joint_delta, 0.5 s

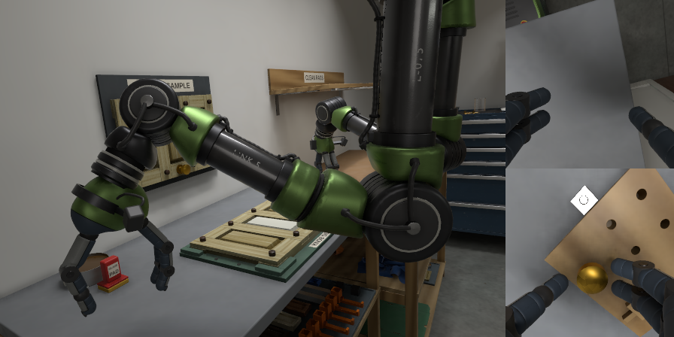R joints 22 -3 118 -11 -80 -164, 441 -390 45, -4 3 -100, -76 65 5, 40, tips 0 -29 145, 12 28 146, -12 28 147. L joints 28 -4 127 -25 -90 -147, 390 439 92, 0 0 -100, 36 93 1, 74, tips 0 46 146, 12 -45 147, -12 -45 146. Torso joints 657. Base. Camera 3 678 320, 56 -81 -19, -83 -55 -9

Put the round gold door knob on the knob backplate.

R500496492499513502491t500505500i500496500m500495500 L500500500500500500501t500500500i500500500m500500501 B500500500
